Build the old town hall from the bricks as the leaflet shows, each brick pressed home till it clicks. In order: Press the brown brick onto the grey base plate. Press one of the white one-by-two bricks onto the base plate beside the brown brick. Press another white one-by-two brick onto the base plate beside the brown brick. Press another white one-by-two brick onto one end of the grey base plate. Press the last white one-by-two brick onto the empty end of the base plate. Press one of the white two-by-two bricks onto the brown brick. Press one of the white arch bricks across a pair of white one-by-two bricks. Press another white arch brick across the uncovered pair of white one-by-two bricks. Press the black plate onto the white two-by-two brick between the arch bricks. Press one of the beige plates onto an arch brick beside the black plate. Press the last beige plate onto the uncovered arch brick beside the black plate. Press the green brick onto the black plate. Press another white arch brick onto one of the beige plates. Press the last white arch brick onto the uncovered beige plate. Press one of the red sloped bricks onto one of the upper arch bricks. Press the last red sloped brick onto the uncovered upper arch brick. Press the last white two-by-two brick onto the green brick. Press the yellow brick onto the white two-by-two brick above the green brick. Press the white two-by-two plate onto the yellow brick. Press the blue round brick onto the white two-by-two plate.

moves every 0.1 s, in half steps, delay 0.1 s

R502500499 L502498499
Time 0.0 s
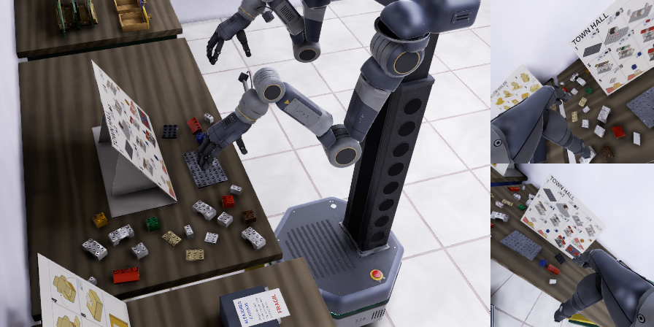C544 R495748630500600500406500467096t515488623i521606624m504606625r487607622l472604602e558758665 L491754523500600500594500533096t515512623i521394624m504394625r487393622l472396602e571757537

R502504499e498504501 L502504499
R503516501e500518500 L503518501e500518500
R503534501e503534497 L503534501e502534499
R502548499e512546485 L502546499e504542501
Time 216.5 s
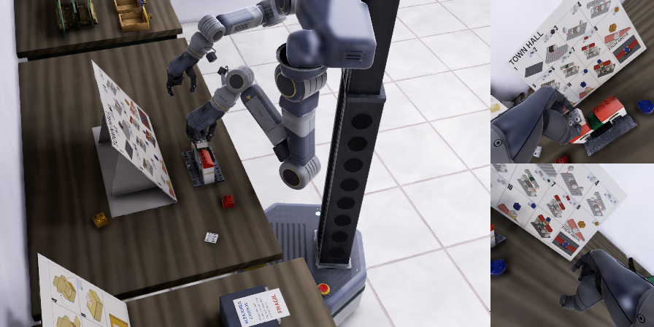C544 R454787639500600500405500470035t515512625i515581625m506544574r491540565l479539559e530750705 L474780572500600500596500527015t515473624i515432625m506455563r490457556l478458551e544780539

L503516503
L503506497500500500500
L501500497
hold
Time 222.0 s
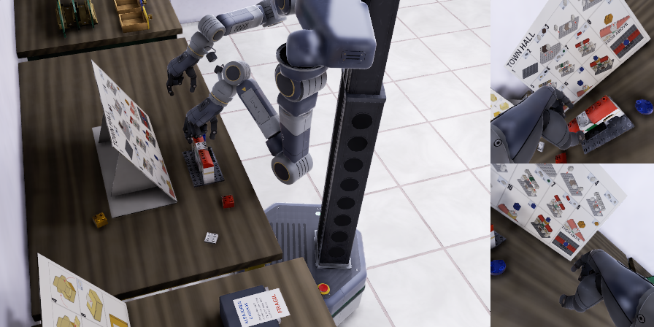C544 R454787639500600500405500470035t515512625i515581625m506544574r491540566l479539559e530750705 L473778574503599490596500527034t515487625i515420625m507457573r490460563l478460556e537780547

L484424467502518499500r500500502e460490559
L478432457502526499500e464486564
L474436450502532499500e460478578
L470442445503534501500e450464597
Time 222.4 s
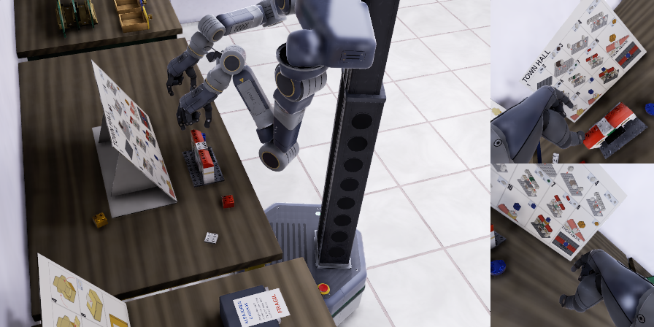C544 R454787639500600500405500470035t515512625i515581625m506544574r491540566l479539559e530750705 L468762566501600491599500511034t515487625i515419625m506456574r490459565l479461559e528776561

L468454446503534501500e439446609
L464460443500534500500e424420614
L462462441500534500500e408388610
L454462442502536499500e390364589
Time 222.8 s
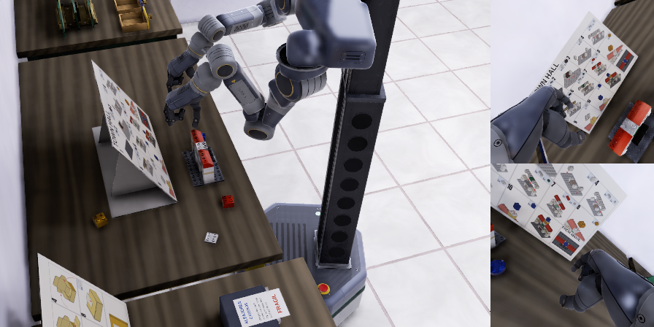C544 R454787639500600500405500470035t515512625i515581625m506544574r491540565l479539559e530750705 L460752554499600494599500485034t515487625i515419625m506456574r490459566l479461559e511759586

L446462443502536499500e383348553
L433458439500538500500e386348513
L419454435501540502500e390352472
L410452433503540501500e402360446
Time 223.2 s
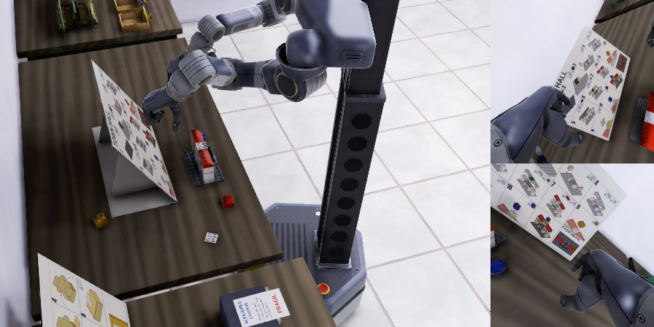C544 R454787639500600500405500470035t515512625i515581625m506544574r491540566l479539559e530750705 L447743542499600496591500458034t515487625i515419625m506456574r490459566l479461559e485726589

L404454435502540499500e421364428
L399468439502538499500e443376418
L398496441502538499500e457396411
L406532447500534500500e464444405
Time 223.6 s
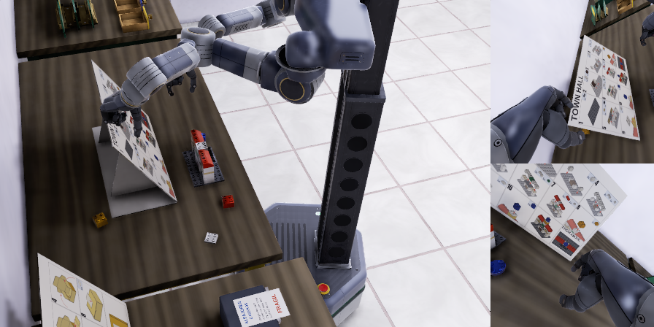C544 R454787639500600500405500470035t515512625i515581625m506544574r491540566l479539559e530750705 L425736528500600499575500433034t515487625i515419625m506456574r490459566l479461559e471699571

L423568458501526502500e472504417
L442600468501520502500e480542433
L458618479500514500500e485560448
L474622486500510500500e494566460
